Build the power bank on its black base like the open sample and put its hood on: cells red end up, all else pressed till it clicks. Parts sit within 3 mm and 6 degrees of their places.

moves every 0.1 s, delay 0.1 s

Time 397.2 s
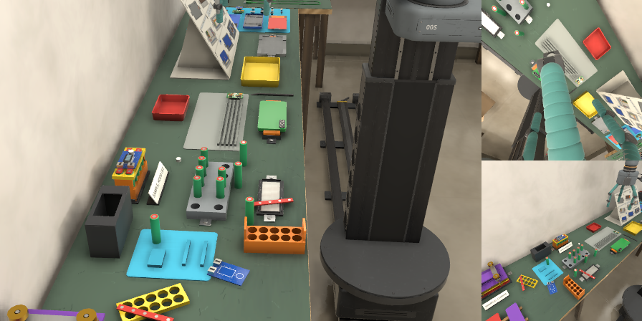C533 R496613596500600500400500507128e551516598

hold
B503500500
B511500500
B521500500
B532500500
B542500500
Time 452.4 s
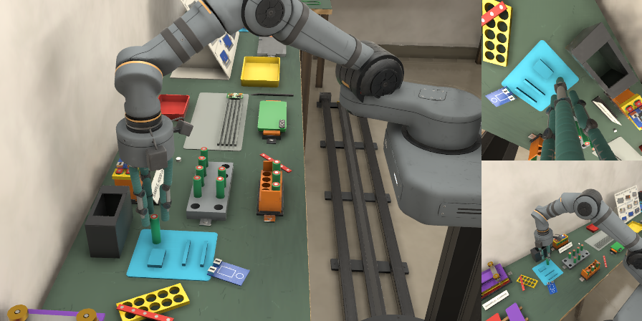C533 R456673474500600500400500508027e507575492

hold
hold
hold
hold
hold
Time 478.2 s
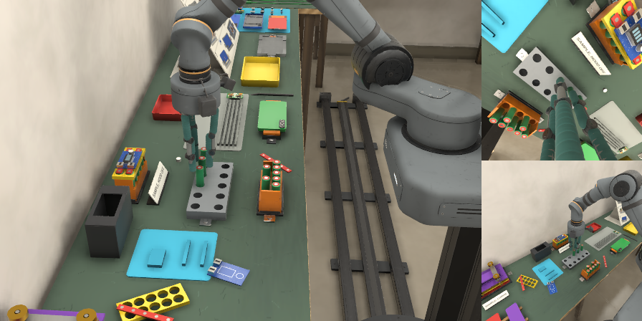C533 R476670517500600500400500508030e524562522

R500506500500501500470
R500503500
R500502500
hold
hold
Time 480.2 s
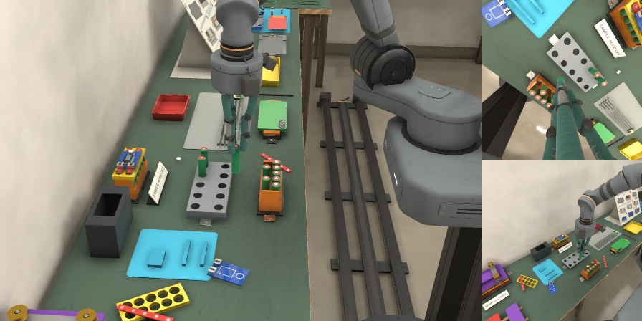C533 R499653507498600500400498509017e548548520

R531500487
R518506492
R507509496
R501506498
R500502500
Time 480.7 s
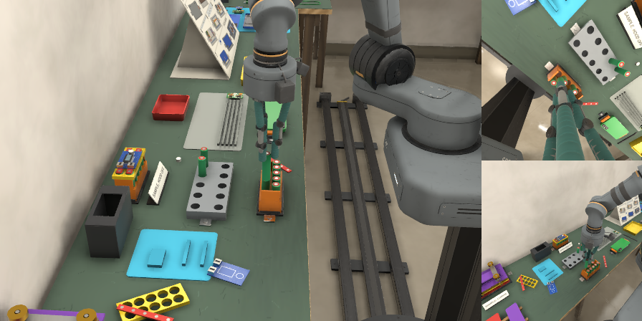C533 R512655501500600500400500509017e556545520

R500500500
hold
R500501500
R499506499e498504502
R499511499e494505500
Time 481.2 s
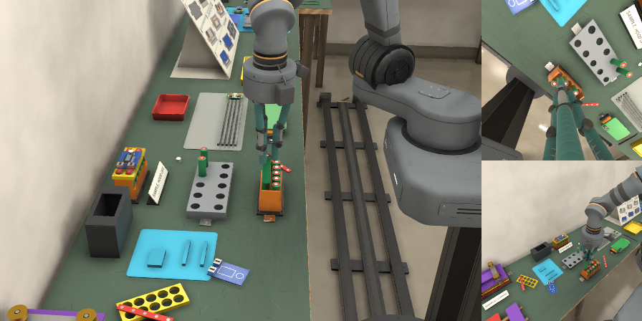C533 R512655501500600500400500509017e555546520

R500517500
R499521500
R499518499
R500511500
R500508500
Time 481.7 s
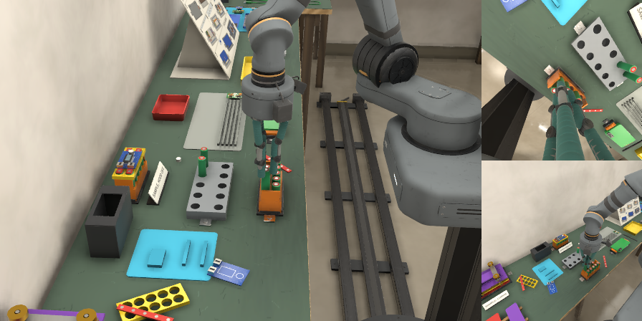C533 R512665501500600500400500509017e550549517

R500508500
R500510500
R500510500
R500506500
hold
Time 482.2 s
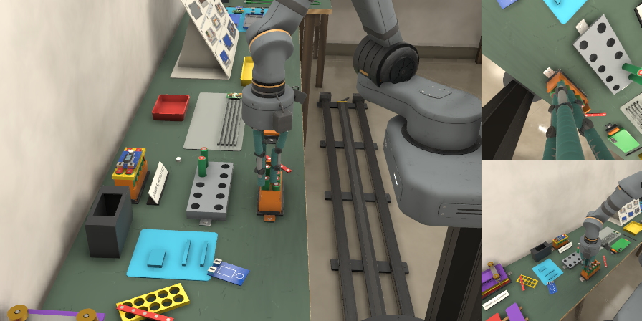C533 R512669501500600500400500509017e547550516

hold
R500500500500500500510
R500500500500500500507
hold
hold
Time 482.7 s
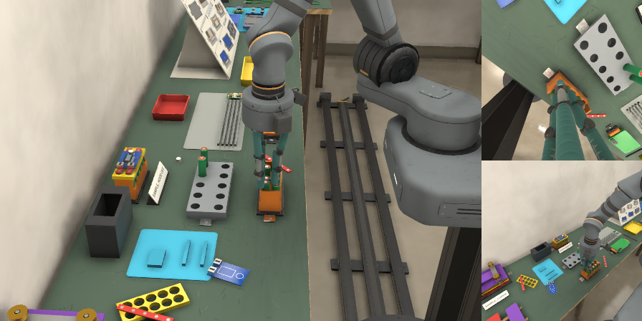C533 R512670501500600500400500509024e547550516

R500499500
R498493501
R494487504500499500506
R481488514
R467493525
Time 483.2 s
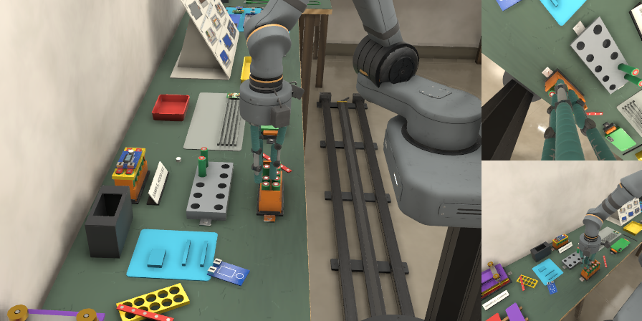C533 R508665503500600500400500508029e547550518

R459496530
R457496531
R458496530
R459497529
R463499527
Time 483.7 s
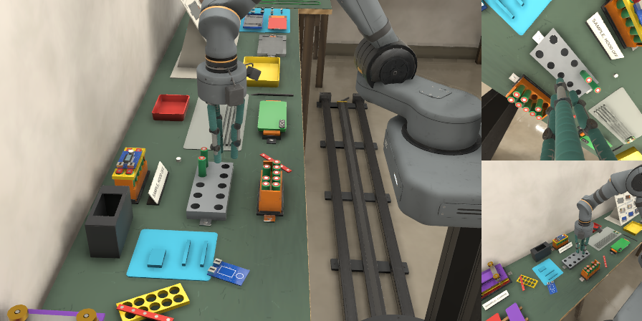C533 R487663518501600499400501508030e536554523

R470501522
R482506513
R492509505
R498506501
R500502500
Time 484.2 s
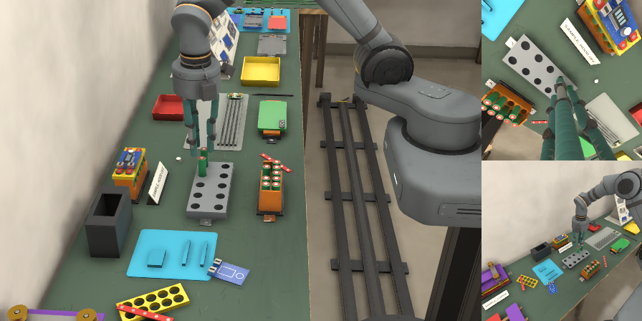C533 R476666527500600500400500508030e526560527

hold
hold
R501505501
R502511502
R502513501
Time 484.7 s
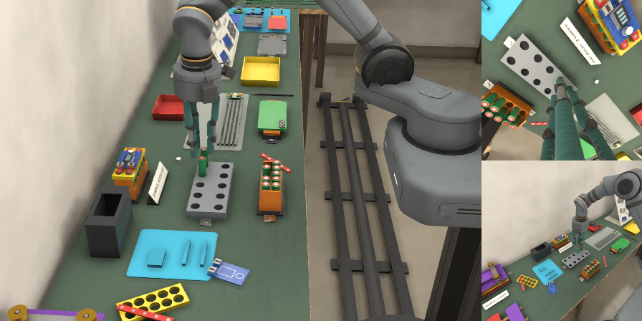C533 R477668527500600500400500508030e526561527

R500512501
R500509500
R500506500500500501470
R500503500
R500502500
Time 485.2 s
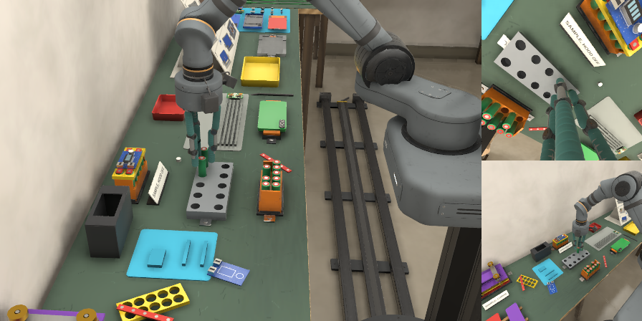C533 R477673527499600500400499508029e524563527

hold
hold
hold
hold
hold
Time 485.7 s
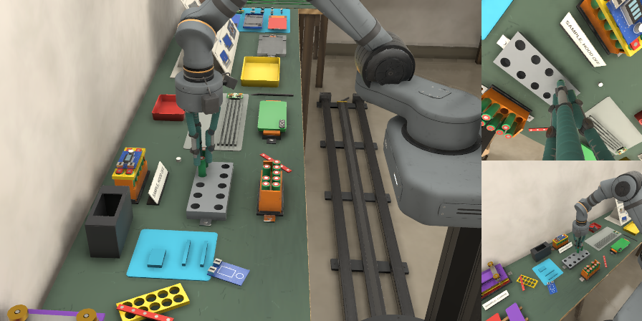C533 R477673527499600500400499508017e524563527

R500499500
R500493500
R501484500
R502472500
R505465498
